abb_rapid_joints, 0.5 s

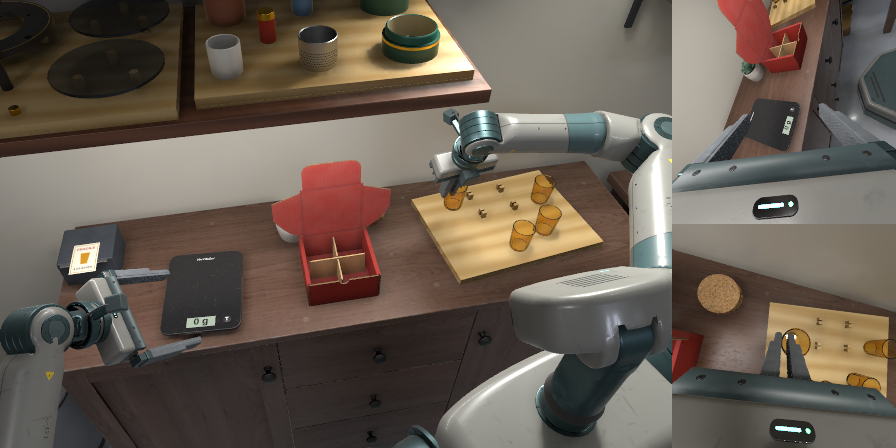R joints 104 47 -91 116 -101 93 78, 628 -268 133, 38 -14 -92, -20 -98 7, 10. L joints 42 77 -18 109 -63 75 -65, 544 383 180, 34 -67 -66, -92 -10 -38, 128. Torso joints 549. Base. Camera -77 363 961, 63 -30 -72, -44 -90 -1
T_ROB_R: MoveAbsJ [104.0,47.4,-91.2,115.7,-101.4,93.4,77.8], vmax, fine, tool0;
T_ROB_R: g_MoveTo 10.2;
T_ROB_L: MoveAbsJ [41.7,77.2,-18.4,108.9,-63.2,75.2,-65.5], vmax, fine, tool0;
T_ROB_L: g_MoveTo 128.0;
Set_torso [549.3];
Set_base [0.0,0.0,0.0];

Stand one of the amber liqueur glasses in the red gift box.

T_ROB_R: MoveAbsJ [106.3,31.0,-89.8,117.0,-96.5,98.7,96.9], vmax, fine, tool0;
T_ROB_R: g_MoveTo 7.7;
T_ROB_L: MoveAbsJ [41.5,77.3,-18.4,108.9,-63.2,75.1,-65.6], vmax, fine, tool0;
